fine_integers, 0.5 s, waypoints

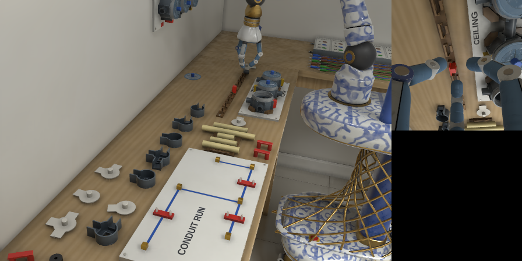R 468 32 122, 4 0 -100, -75 66 -3, 31, tips 0 -23 147, 20 12 147, -21 12 146. Base. Camera 241 1546 655, 23 -84 -49, -96 -29 5
46850,3236,12231,-12833,28263,-265,3106,0,-2346,14653,2011,1160,14675,-2059,1217,14634,0,0,0

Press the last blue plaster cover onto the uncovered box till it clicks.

65045,-2471,11752,-8293,28692,-795,3136,0,-2367,14652,1986,1202,14670,-2076,1218,14630,-1,-4,1
